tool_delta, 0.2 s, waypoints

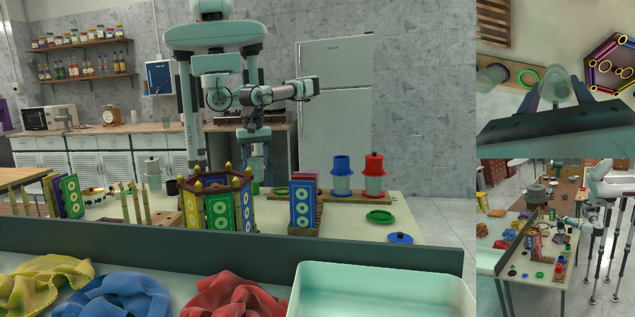R 38 277 1058, 0 100 0, -99 0 -14, 58. Base. Camera 416, -2 24 97, 100 8 0

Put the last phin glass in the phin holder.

R487448513501499497495 B500500500
